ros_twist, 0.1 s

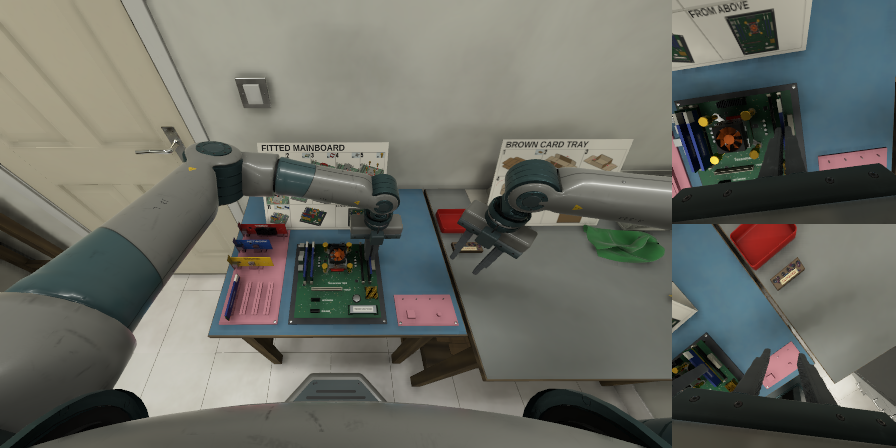R 435 -332 173, 0 0 -100, -71 -71 0, 50. L 512 -104 75, 0 0 -100, 0 -100 0, 5. Base. Head 0 52. Camera 131 -3 719, 61 0 -79, 0 -100 0

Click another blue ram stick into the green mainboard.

right_twist: {linear: {x: 0.000, y: 0.000, z: 0.000}, angular: {x: 0.00, y: 0.00, z: 0.00}}
right_gripper: {position: 0.050}
left_twist: {linear: {x: 0.004, y: 0.000, z: -0.038}, angular: {x: 0.00, y: 0.00, z: 0.00}}
left_gripper: {position: 0.000}
cmd_vel: {linear: {x: 0.000, y: 0.000}, angular: {z: 0.00}}
head: {pan: 0.00, tilt: 0.00}
